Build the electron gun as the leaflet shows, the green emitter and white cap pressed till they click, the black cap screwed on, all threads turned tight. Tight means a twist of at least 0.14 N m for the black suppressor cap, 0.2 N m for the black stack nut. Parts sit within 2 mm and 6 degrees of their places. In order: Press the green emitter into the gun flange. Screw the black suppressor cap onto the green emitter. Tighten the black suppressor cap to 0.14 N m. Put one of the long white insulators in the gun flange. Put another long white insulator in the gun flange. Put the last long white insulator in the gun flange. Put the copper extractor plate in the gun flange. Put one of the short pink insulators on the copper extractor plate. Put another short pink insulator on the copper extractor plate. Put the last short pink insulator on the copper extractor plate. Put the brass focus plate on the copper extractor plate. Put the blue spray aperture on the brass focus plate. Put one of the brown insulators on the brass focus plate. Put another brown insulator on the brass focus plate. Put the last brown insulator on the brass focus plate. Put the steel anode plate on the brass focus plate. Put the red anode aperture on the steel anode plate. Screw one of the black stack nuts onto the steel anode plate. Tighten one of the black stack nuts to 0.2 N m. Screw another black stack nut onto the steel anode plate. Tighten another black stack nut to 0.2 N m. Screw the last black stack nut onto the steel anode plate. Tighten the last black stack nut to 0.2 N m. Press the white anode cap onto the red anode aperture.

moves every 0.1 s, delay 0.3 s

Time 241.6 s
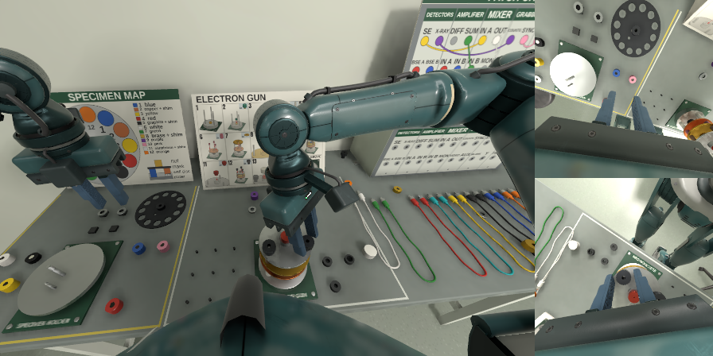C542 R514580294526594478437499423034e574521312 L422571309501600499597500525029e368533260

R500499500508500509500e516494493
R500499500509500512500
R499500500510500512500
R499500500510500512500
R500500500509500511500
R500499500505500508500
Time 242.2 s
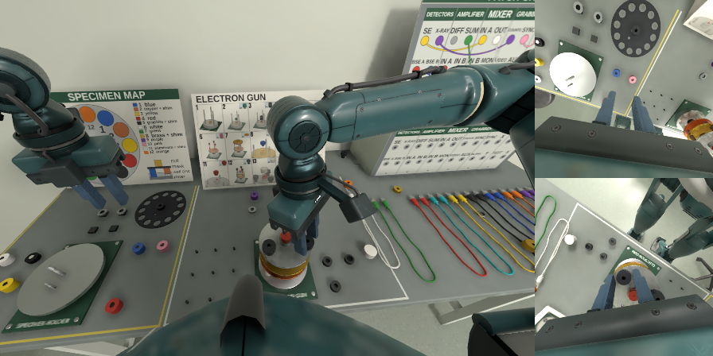C542 R514580294515598487437499422031e580520310 L422571309501600499597500525029e368533260

hold
hold
hold
R500500500500481500500
R500500500500462500500e499503501
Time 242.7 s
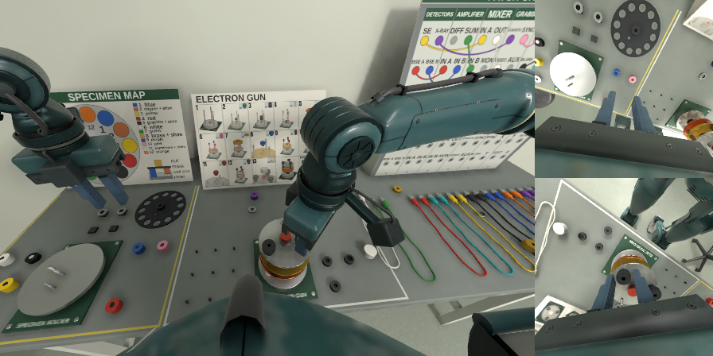C542 R514580294499600499437499423031e588520307 L422571309501600499597500525029e368533260

R500500500500454500500
R500500500500457500500
R500500500500472500500
R500500500500493500469
R500500500500521500500
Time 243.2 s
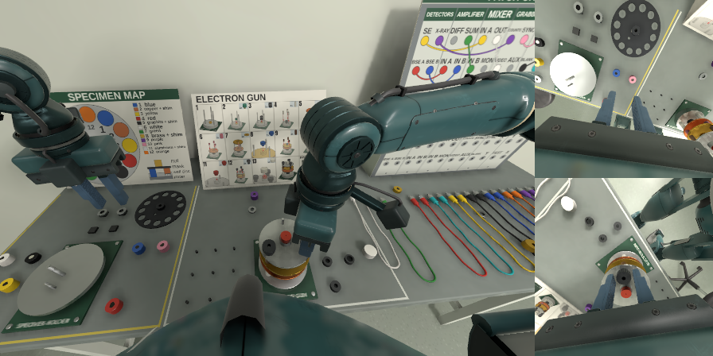C542 R514580294499600499476499403031e588522307 L422571309501600499597500525029e368533260

R500501500500544500500e500491498
R500501500500555500500
R500501500500557500500
R500501499500558500500e499490497
R500501499500557500500
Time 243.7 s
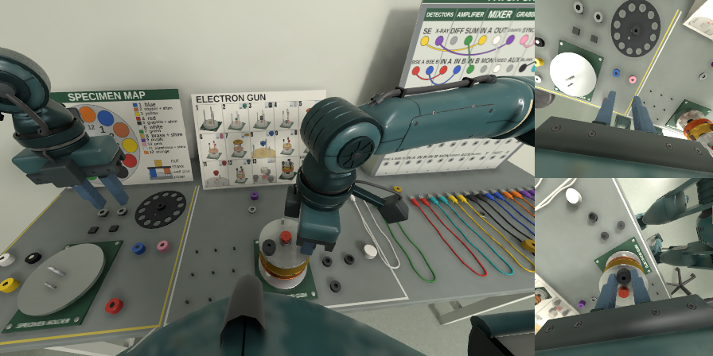C542 R514580294499600499469499405024e588522307 L422571309501600499597500525029e368533260

R500501499500557500500
R500501499500557500500e499489497
R500501499500557500500
R500501499500557500500
R500501499499557500500e498490497
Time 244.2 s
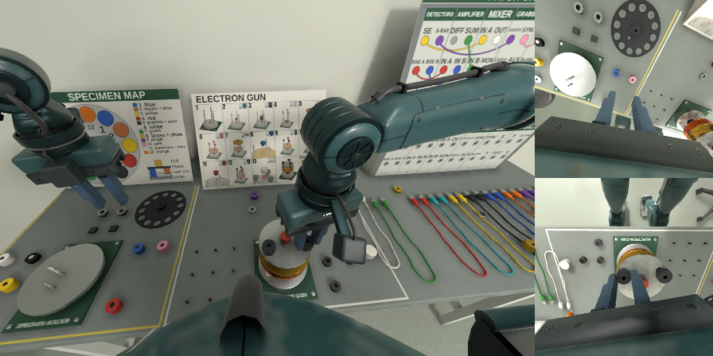C542 R514580294499600500402499480024e588517306 L422571309501600499597500525029e368533260

R500501499499557500500
R499501499500558500500e498487496
R499501499500557500500
R499501499500557500500e498487495
R499501499500557500500
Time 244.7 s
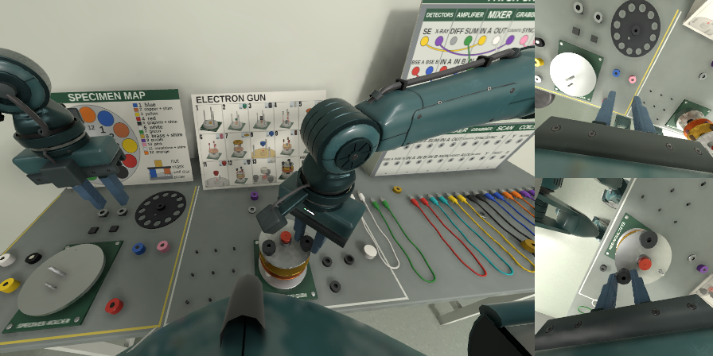C542 R514580294500600499433500574024e588512304 L422571309501600499597500524029e368533260

R499501499500557500500
R499501500500557500500e497487495
R499501500501557500500
R500501500501557500500e496485493
R500501500500557500500
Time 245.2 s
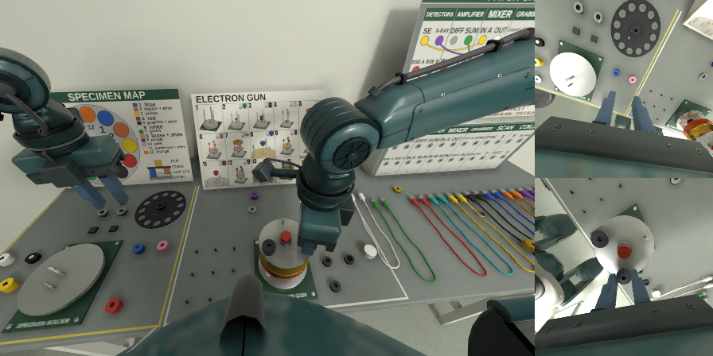C542 R514580294500600499530501595024e586505301 L422571309501600499597500525029e368533260

R500502500500558500500e495485492
R500502500501558500500
R500502500501557500500
R501502500500557500500e493484491
R501502500500557500500
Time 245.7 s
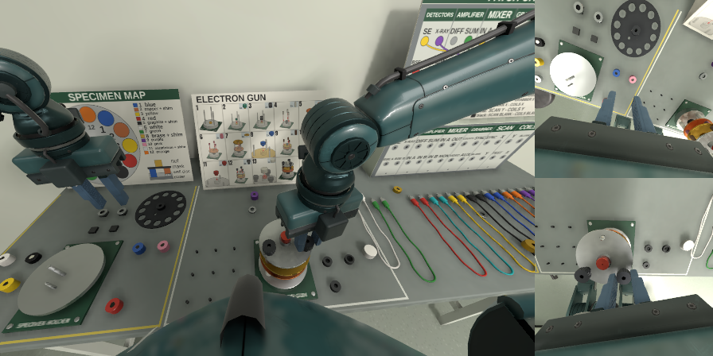C542 R514580294500600499598501522024e584498298 L422571309501600499597500524029e368533260

R501502500500557499500
R501502500500553499500e489483489
R502502500500534499500
R502502500500513499500
hold
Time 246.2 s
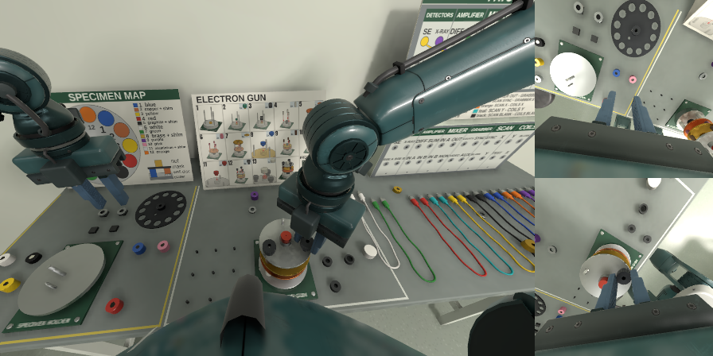C542 R514580294499600499568500427024e581490293 L422571309501600499597500524029e368533260

hold
R501501500500500499510
R500500500500496500507
R500499500500477500500
R500499500500457500500
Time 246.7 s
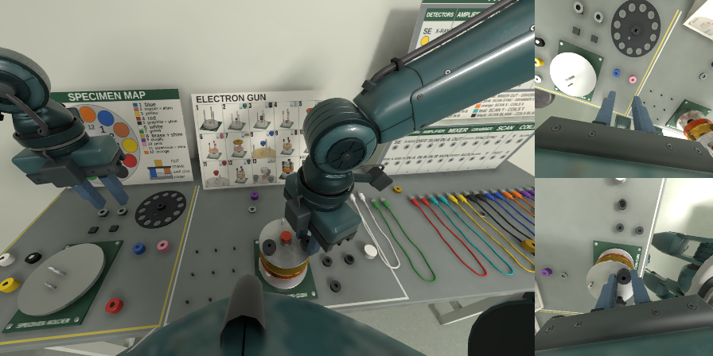C542 R514580294499600499543500410024e579486291 L422571309501600499597500525029e368533260

R499500500500447500500e508515511
R499500500500445500500
R500500500500445500500
R500500500500445500500e506515509
R500500501500445500500
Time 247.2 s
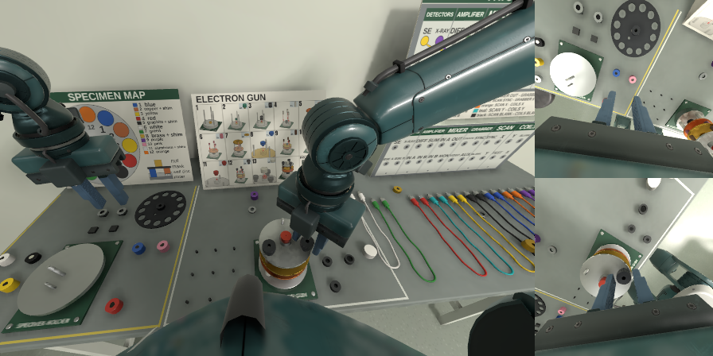C542 R514580294499600499582500442031e581491294 L422571309501600499597500525029e368533260

R500500500500445500500
R500500500499445500500e504514507
R500500500499445500500
R499500500500445500500
R499500500500445500500e502512506
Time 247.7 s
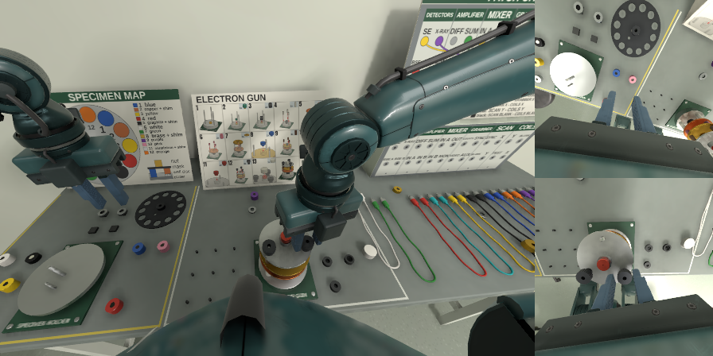C542 R514580294499600500592501538031e585500299 L422571309501600499597500525029e368533260

R500500500500445500500
R500500501500445500500
R500500500500445500500e502510505
R500500500500445500500
R500500500500445500500
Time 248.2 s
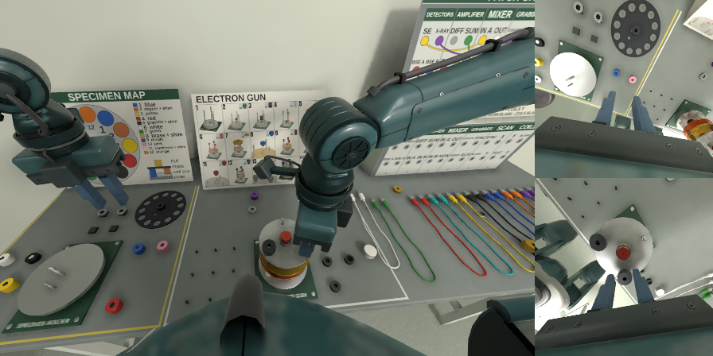C542 R514580294499600499518501598031e586507302 L422571309501600499597500525029e368533260

R500501500500445500500e501509503
R500500500500445500500
R500500500500446500500
R500500500500446500500
R500500500500445500500e500508503
